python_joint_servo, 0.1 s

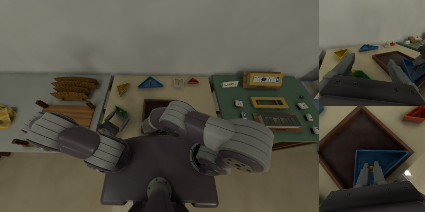R joints -60 2 93 65 125 -35 144, 290 1 68, 39 -26 -88, -55 -84 0, 15. L joints 71 55 54 96 -97 -82 149, 314 255 126, 87 -48 -7, -49 -87 -10, 94. Torso joints 774. Base. Camera 6 4 832, 48 1 -88, 2 -100 0
right.servo_j([-1.051, 0.027, 1.627, 1.140, 2.178, -0.613, 2.508])
right.gripper.move(0.015)
left.servo_j([1.241, 0.968, 0.947, 1.677, -1.700, -1.431, 2.597])
left.gripper.move(0.094)
torso.move(0.774)
base.move(0.000, 0.000, 0.000)

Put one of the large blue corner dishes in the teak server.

right.servo_j([-1.053, 0.043, 1.637, 1.123, 2.168, -0.607, 2.523])
right.gripper.move(0.000)
